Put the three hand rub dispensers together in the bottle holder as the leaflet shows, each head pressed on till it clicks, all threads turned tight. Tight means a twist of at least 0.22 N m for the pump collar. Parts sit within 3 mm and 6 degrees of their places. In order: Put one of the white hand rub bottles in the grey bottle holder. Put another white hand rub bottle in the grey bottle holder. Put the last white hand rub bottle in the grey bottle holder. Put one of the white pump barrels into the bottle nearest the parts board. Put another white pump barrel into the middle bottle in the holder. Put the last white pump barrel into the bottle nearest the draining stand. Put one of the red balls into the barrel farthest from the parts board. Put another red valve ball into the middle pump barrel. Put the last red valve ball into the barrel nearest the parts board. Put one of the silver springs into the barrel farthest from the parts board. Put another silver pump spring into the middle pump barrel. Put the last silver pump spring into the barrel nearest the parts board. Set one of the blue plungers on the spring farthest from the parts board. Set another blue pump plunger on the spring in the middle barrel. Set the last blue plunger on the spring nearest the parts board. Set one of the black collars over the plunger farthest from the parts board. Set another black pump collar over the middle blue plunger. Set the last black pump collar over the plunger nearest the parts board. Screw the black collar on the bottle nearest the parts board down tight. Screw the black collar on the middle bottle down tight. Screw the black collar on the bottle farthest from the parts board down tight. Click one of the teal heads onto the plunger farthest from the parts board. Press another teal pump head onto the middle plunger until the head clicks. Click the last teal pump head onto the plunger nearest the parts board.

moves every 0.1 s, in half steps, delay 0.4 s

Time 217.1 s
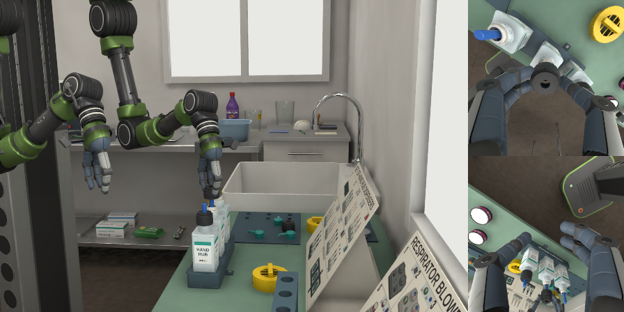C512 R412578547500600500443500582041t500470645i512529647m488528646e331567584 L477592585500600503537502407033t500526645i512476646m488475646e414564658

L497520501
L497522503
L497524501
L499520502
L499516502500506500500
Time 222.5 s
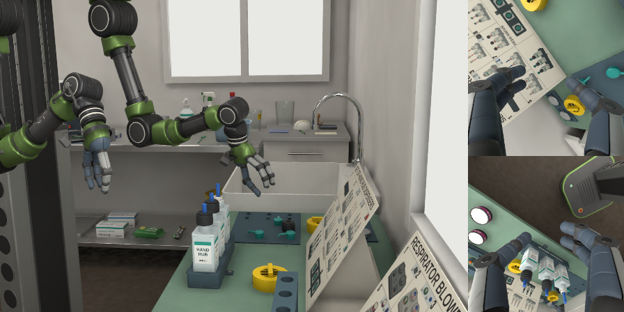C512 R412578547500600500443500582041t500470645i512529647m488528646e331567584 L515599608546581463467554577058t500538645i512463646m488463646e423563660

L564564595542586533500
L557574605528590521500
L548578606516590509500
L533572592505572503500
L519560573503548499500
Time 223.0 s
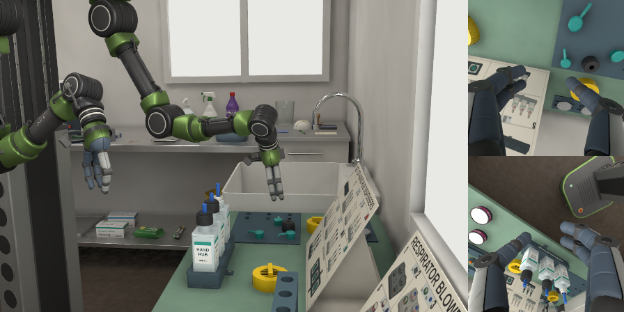C512 R412578547500600500443500582041t500470645i512529647m488528646e331567584 L526607621516598485511513599058t500538645i512463646m488463646e441554653

L509540548499524497500
L501528531
L498514514
hold
hold
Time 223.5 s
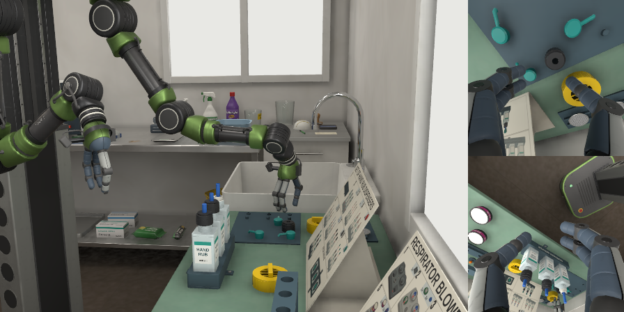C512 R412578547500600500443500582041t500470645i512529647m488528646e331567584 L537623642498600499566502575058t500538645i512463646m488463646e446552659

hold
hold
hold
hold
hold
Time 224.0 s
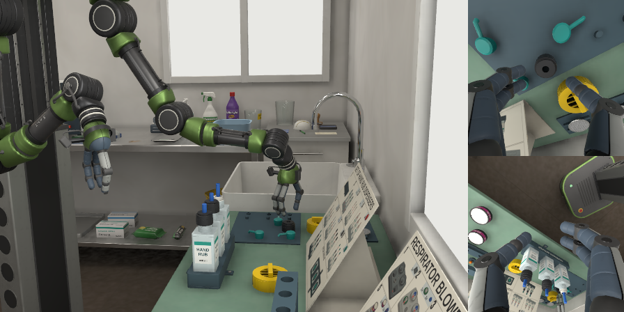C512 R412578547500600500443500582041t500470645i512529647m488528646e331567584 L537628647499600499571502571058t500538645i512463646m488463646e445553661

hold
L498516499t500499500i500501500m500501500
L498534499t500494500i500504500m500504500
L496554500t500499500i500501500m500501500
L498558499t500494500i500505500m500505500
L497550501t500500501i500501500m500501500
L498532499500500500500t500495500i500504500m500504500
L496518500t500501500i500500501m500499500
Li500500501m500499500
